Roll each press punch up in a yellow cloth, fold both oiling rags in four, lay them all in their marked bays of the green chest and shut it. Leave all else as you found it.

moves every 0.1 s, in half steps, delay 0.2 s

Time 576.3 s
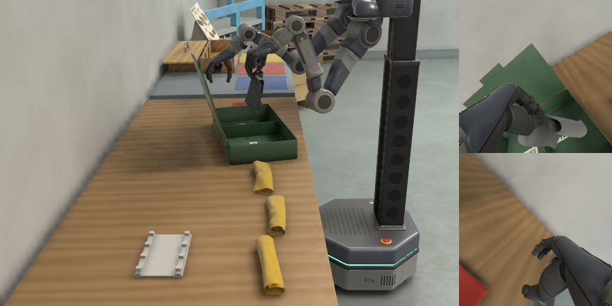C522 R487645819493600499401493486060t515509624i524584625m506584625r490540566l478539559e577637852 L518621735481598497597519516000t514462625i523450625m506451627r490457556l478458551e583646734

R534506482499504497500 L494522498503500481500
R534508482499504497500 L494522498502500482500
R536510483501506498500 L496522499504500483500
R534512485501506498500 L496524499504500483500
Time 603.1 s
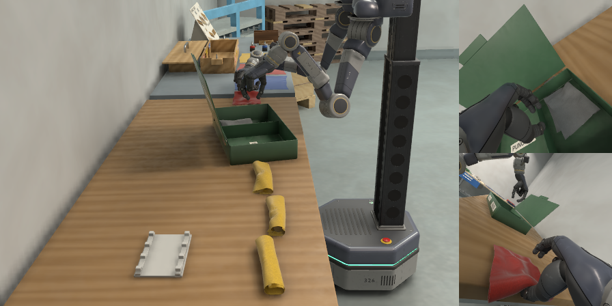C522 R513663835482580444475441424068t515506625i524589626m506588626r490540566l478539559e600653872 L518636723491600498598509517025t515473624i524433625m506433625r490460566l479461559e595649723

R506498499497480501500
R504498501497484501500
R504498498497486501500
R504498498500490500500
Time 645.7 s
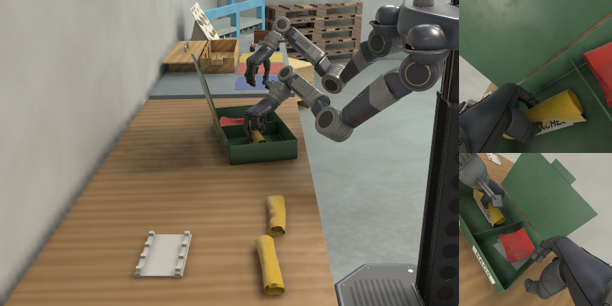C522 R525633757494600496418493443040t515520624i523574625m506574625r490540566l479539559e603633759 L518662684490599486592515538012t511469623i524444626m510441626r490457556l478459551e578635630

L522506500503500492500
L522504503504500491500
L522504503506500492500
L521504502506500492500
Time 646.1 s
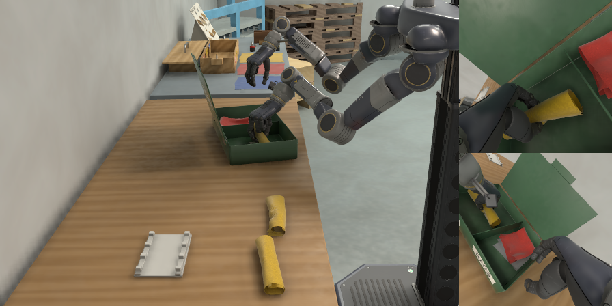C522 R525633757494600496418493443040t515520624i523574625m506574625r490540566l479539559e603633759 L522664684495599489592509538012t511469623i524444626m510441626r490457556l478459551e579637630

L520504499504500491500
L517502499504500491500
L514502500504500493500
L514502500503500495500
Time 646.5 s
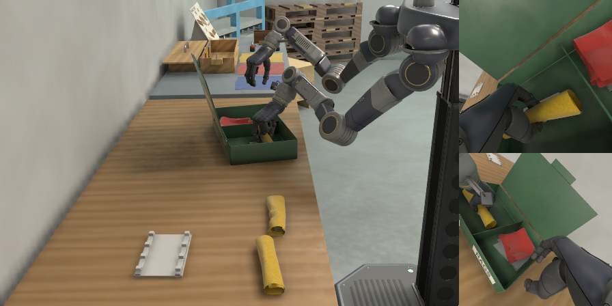C522 R525633757494600496418493443040t515520624i523574625m506574625r490540566l479539559e603633759 L527666685502600492592501538011t511469623i524444626m510441626r490457556l478459551e581638630

L511500498503500495500
L508498498
L506498499501500498500
hold
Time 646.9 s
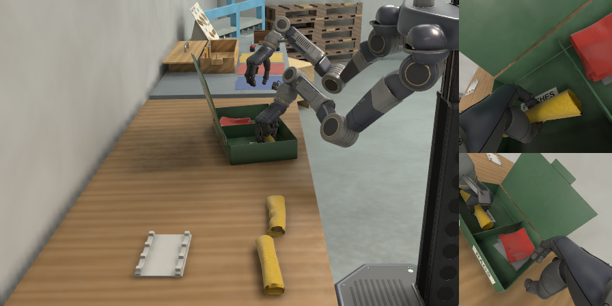C522 R525633757494600496418493443040t515520624i523574625m506574625r490540566l479539559e603633759 L529667685505600495592497538011t511469623i524444626m510441626r490457556l478459551e581639629

hold
hold
L504496498502500504500
L504500498504500505500
L504500498
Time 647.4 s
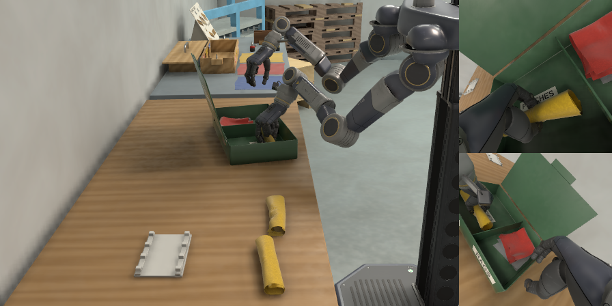C522 R525633757494600496418493443040t515520624i523574625m506574625r490540566l479539559e603633759 L529667685505600495592497538011t511469623i524444626m510441626r490457556l478459551e582639629

L504496498502500501500
Le496496495
hold
hold
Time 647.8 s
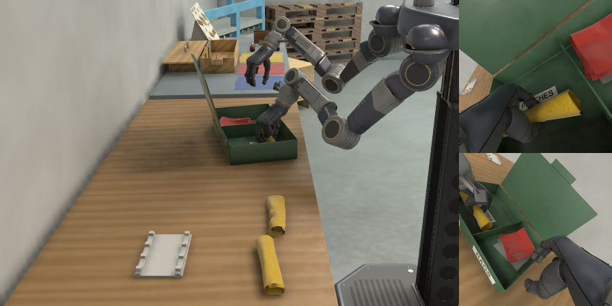C522 R525633757494600496418493443040t515520624i523574625m506574625r490540566l479539559e603633759 L529668686503600498593498538011t511469623i524444626m510441626r490457556l478459551e582640628

L502500497t507468487
Lt507472490i497514494m496514493r500500501l500500501
Lt505486497i498503498m497505497r500503503l501501503
L501494498t504499501i500494500m498497499r500502506l501502507
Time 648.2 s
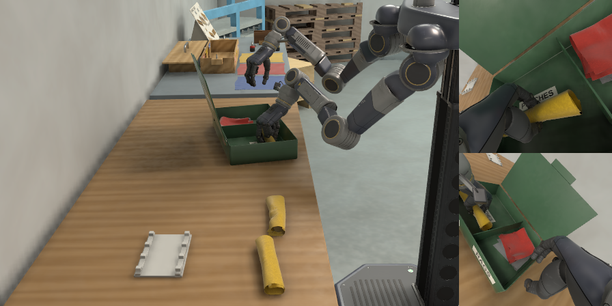C522 R525633757494600496418493443040t515520624i523574625m506574625r490540566l479539559e603633759 L529668685503600498593498538011t511469623i524444626m510441626r490457556l478459551e582640627

Lt504501501i500492500m499495499l500501505
Lt503501500i500493500m499497499r500500503l500501503
Lt502500500m498499499r500500502l500500502
Lr500500502
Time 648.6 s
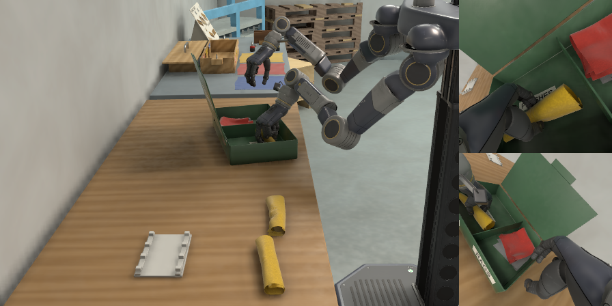C522 R525633757494600496418493443040t515520624i523574625m506574625r490540566l479539559e603633759 L529668685503600497593498538022t514472625i524436626m507434626r490460562l478460557e582640628

Lt501496499i499501499m499503499r500500502l500500502
Lt501495499r500500502
Li499500500m500502499r500500502
Lt500491498i500503500m500503499r500500501
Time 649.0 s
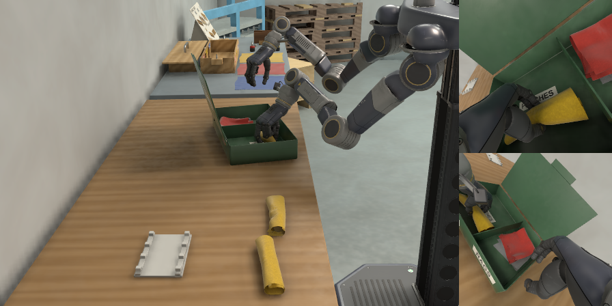C522 R525633757494600496418493443040t515520624i523574625m506574625r490540566l479539559e603633759 L529668685503600497593498538027t515474625i524433625m506433626r490460564l478461559e582640628

Lt501485497i500506499m500506498r500500498l501500498
Lt501481495i499509498m500509497
L501498498502502501500t501487496i499506498m500506497
L499498497504506501500t500498499i500498500m500499499r500500501l500500501
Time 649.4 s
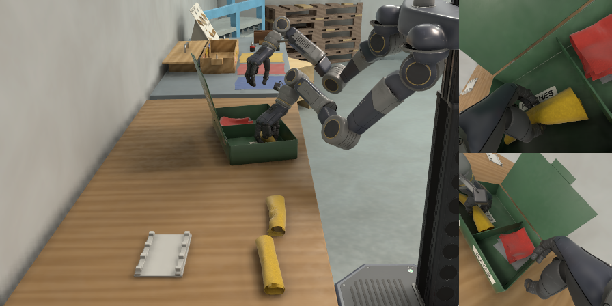C522 R525633757494600496418493443040t515520624i523574625m506574625r490540566l479539559e603633759 L529668685503600497593498538026t515473625i524433626m506432626r490460564l479461558e582640628

L498498496506506499500t500508500i500492500m501493500r500500502l500500502
L498496496506506499500t500510500i500491500m501491500r500500502
L502496497504504501500t500510500
L502498497502502501500t500505500m500497500r500500501
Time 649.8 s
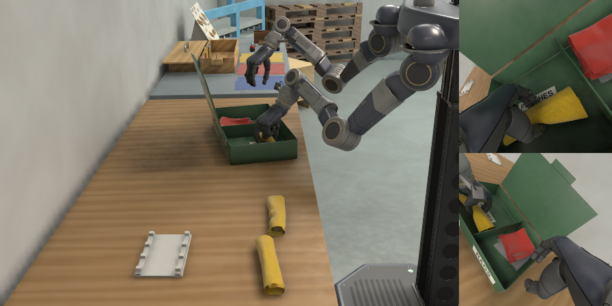C522 R525633757494600496418493443040t515520624i523574625m506574625r490540566l479539559e603633759 L529667685504600500594497534034t515476625i523428626m506428625r490460565l479461559e582641626

Lt500501500
hold
Li500501500
L501492498
L501480498
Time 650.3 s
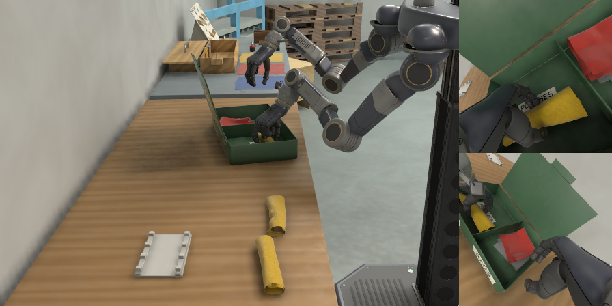C522 R525633757494600496418493443040t515520624i523574625m506574625r490540566l479539559e603633759 L529667685503600501594496533045t515483625i523423625m507423625r490460566l479461559e582641625

L501466498
L499454497
L498442492499502502500
L497434486499504502500
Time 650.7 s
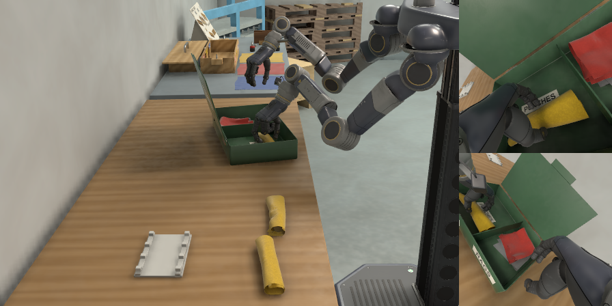C522 R525633757494600496418493443040t515520624i523574625m506574625r490540566l479539559e603633759 L528661685503600501594497533044t515483625i523424625m507423625r490460566l479461559e581639626

L497432476499506504500
L498436467499506504500
L501458474498504503500
L502484487
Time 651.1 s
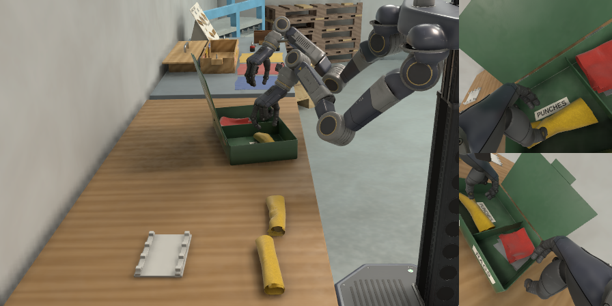C522 R525633757494600496418493443040t515520624i523574625m506574625r490540566l479539559e603633759 L527647681500600501596499529044t515483625i523424625m507423625r490460566l479461559e577636625

hold
hold
L502494468502504501500t500502500i500497500m500498500e496506473
L503488435502506501500t500507500i500493500m500494500
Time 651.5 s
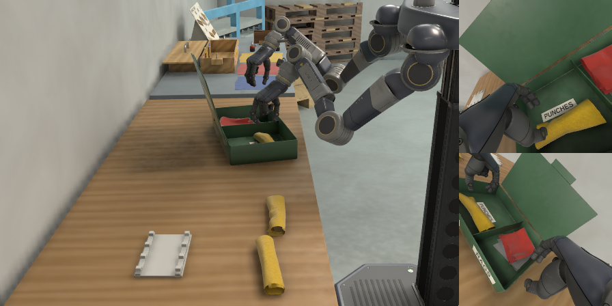C522 R525633757494600496418493443040t515520624i523574625m506574625r490540566l479539559e603633759 L527645679500600500596500529044t515483625i523424625m507423625r490460566l479461559e576635625

L503490420500506500500m500494500
L505494421499506502500
L503496423499506502500
L503498423499506502500
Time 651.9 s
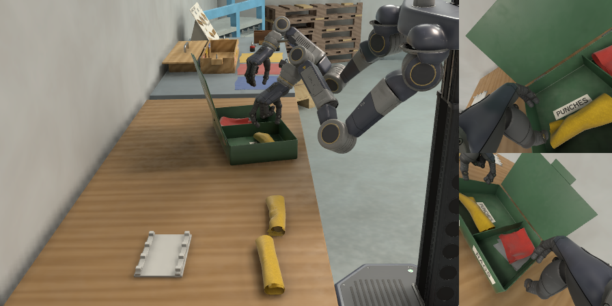C522 R525632756494600496418493443040t515520624i523574625m506574625r490540566l479539559e603633759 L528643664499600500597501524057t515489625i523417625m507417625r490460566l479461559e578640613

L503498423500506500500
L503496423500506500500
L503496423499506502500e519516453
L503496423499506502500e522514452
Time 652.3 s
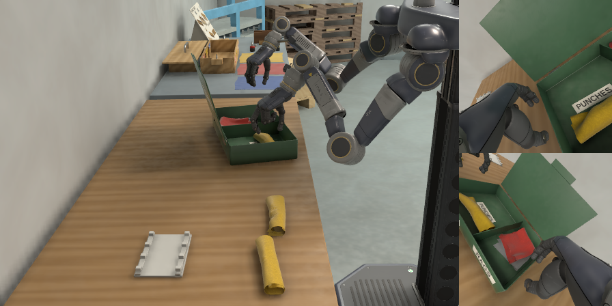C522 R525633757494600496418493443040t515520624i523574625m506574625r490540566l479539559e603633759 L528642647498600500598502519057t515489625i523417625m507417625r490460566l479461559e583645603

L503496423500506500500
L503498423500506500500
L503500423499506502500
L503500423499506502500
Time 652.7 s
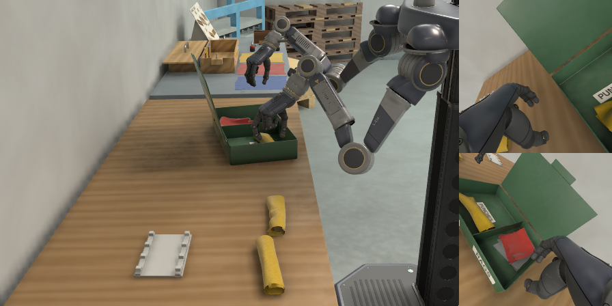C522 R525633757494600496418493443040t515520624i523574625m506574625r490540566l479539559e603633759 L528642631497600500599503515057t515489625i523417625m507417625r490460566l479461559e589649594

L502500422500504500500
L499502422500504500500
L499504422
L500506425500502500500
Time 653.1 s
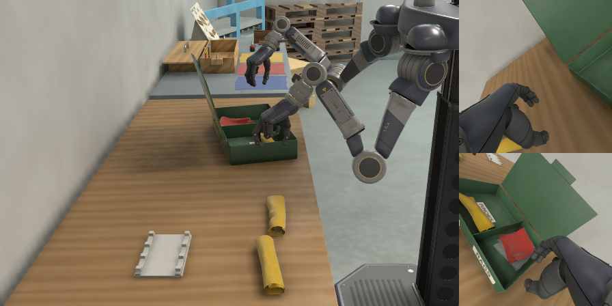C522 R525633756494600496418493443040t515520624i523574625m506574625r490540566l479539559e603633759 L528642612497600500599503510057t515489625i523417625m507417625r490460566l479461559e596652588

L500506425501504498500e519504475
L498508424499504497500e518500473
L497508421
L498508424500502500500
